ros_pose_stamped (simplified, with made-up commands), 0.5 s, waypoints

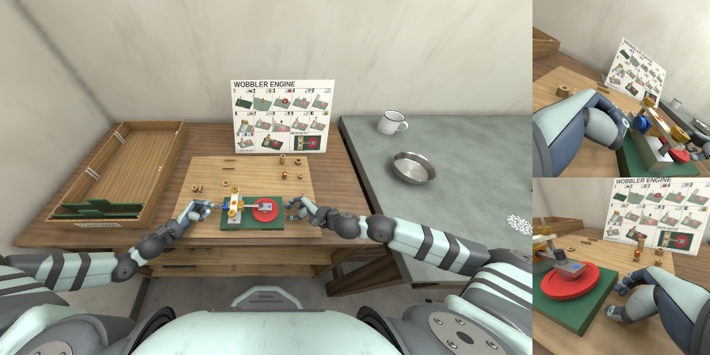R 407 -81 28, -1 72 -70, 100 1 0, 26, tips 12 20 105, 20 58 105, 5 59 105, -8 34 56. L 401 168 73, 16 -98 -12, -99 -16 -2, 0, tips 19 -38 68, 15 -39 104, 6 -37 63, -8 -34 56. Base. Head 0 53. Camera 127 1 596, 61 0 -80, 0 -100 0
right_pose: {position: {x: 0.4068, y: -0.0806, z: 0.0277}, orientation: {x: -0.649, y: -0.653, z: -0.275, w: 0.277}}
right_gripper: {position: 0.0260}
right_thumb: {thumb_x: 0.0122, thumb_y: 0.0201, thumb_z: 0.1045}
right_index: {index_x: 0.0196, index_y: 0.0583, index_z: 0.1049}
right_middle: {middle_x: 0.0052, middle_y: 0.0590, middle_z: 0.1047}
right_ring: {ring_x: -0.0085, ring_y: 0.0339, ring_z: 0.0556}
left_pose: {position: {x: 0.4006, y: 0.1677, z: 0.0730}, orientation: {x: 0.567, y: -0.490, z: 0.509, w: 0.423}}
left_gripper: {position: 0.0000}
left_thumb: {thumb_x: 0.0190, thumb_y: -0.0382, thumb_z: 0.0684}
left_index: {index_x: 0.0146, index_y: -0.0395, index_z: 0.1043}
left_middle: {middle_x: 0.0056, middle_y: -0.0368, middle_z: 0.0625}
left_ring: {ring_x: -0.0082, ring_y: -0.0342, ring_z: 0.0562}
base: {forward: 0.0000, left: 0.0000, turn_left: 0.000}
head: {pan: -0.001, tilt: 0.919}

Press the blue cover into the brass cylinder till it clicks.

right_pose: {position: {x: 0.4081, y: -0.0735, z: 0.0274}, orientation: {x: -0.647, y: -0.655, z: -0.273, w: 0.278}}
right_gripper: {position: 0.0271}
right_thumb: {thumb_x: 0.0123, thumb_y: 0.0200, thumb_z: 0.1046}
right_index: {index_x: 0.0195, index_y: 0.0585, index_z: 0.1049}
right_middle: {middle_x: 0.0049, middle_y: 0.0607, middle_z: 0.1066}
right_ring: {ring_x: -0.0085, ring_y: 0.0339, ring_z: 0.0558}
left_pose: {position: {x: 0.4018, y: 0.1523, z: 0.0723}, orientation: {x: 0.567, y: -0.489, z: 0.513, w: 0.419}}
left_thumb: {thumb_x: 0.0173, thumb_y: -0.0373, thumb_z: 0.0676}
left_index: {index_x: 0.0143, index_y: -0.0403, index_z: 0.1049}
left_middle: {middle_x: 0.0056, middle_y: -0.0367, middle_z: 0.0624}
left_ring: {ring_x: -0.0080, ring_y: -0.0341, ring_z: 0.0562}
base: {forward: -0.0002, left: 0.0002, turn_left: 0.000}
